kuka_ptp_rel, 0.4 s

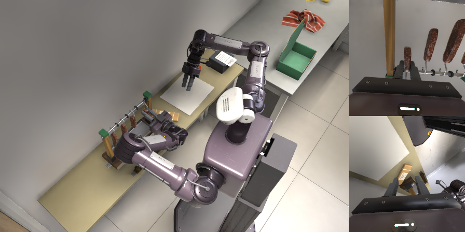R joints 118 76 -117 95 -82 41 59, 435 -334 955, -7 58 -81, -77 49 42, 46. L joints 110 7 -134 122 18 -98 118, 502 -50 1017, 99 -16 2, 16 99 0, 16. Torso joints 664. Base. Camera -26 623 2230, 27 -49 -83, -86 -51 2

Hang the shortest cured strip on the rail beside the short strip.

R: PTP_REL {A1 -0.08, A2 -0.15, A3 -0.03, A4 -0.20, A5 0.03, A6 0.05, A7 -0.08}
L: PTP_REL {A1 -0.88, A2 1.11, A3 0.95, A4 -0.93, A5 0.03, A6 1.57, A7 -1.20}
L: GRIP(14.2)
